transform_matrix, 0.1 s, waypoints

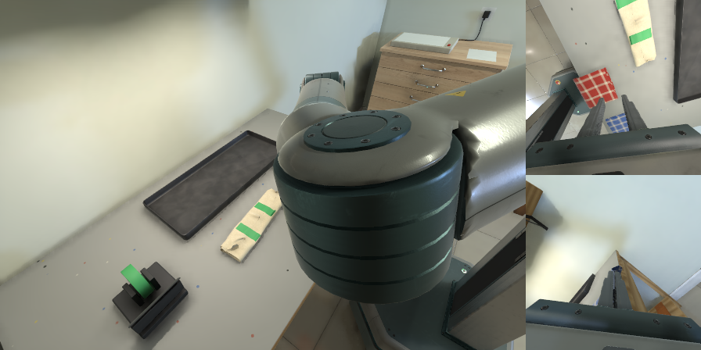R 442 -165 812, 100 5 -6, -3 -51 -86, 3. L 447 264 922, 0 -26 -97, 98 -17 4, 40. Base. Camera 259 740 1378, 47 -57 -67, -79 -61 -5
right matrix: 0.075 -0.028 0.997 0.442 -0.856 -0.515 0.050 -0.165 0.512 -0.857 -0.062 0.812; gripper: 0.003
left matrix: 0.173 0.985 -0.002 0.447 0.952 -0.167 -0.255 0.264 -0.252 0.042 -0.967 0.922; gripper: 0.040
base: 0.000 0.000 0.000

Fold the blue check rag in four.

right matrix: 0.082 -0.021 0.996 0.442 -0.785 -0.618 0.051 -0.160 0.614 -0.786 -0.067 0.820; gripper: 0.000
left matrix: 0.168 0.986 0.006 0.447 0.956 -0.161 -0.247 0.264 -0.242 0.047 -0.969 0.923
base: 0.000 -0.001 0.000
